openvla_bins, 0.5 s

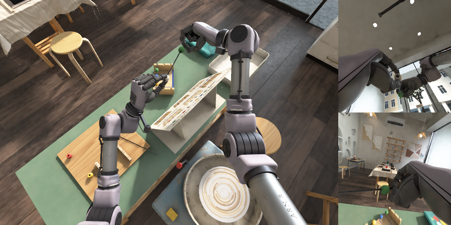R 53 -259 623, -66 23 71, -44 -89 -12, 0, tips 15 38 109, 21 50 110, 5 44 67, -12 41 60, -27 39 54. L -20 -116 552, 77 -61 16, 17 45 87, 9, tips 15 -28 124, 21 -58 126, 5 -45 62, -12 -43 56, -28 -40 51. Base. Head 0 65. Camera 806, 0 -43 -90

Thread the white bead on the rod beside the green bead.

128 128 128 128 128 128 0 128 128 128 128 128 128 128 128 128 128 128 128 128 128 128 146 91 145 149 136 123 0 128 128 128 128 128 128 128 128 128 128 128 128 128 128 128 128 128 128 128 128
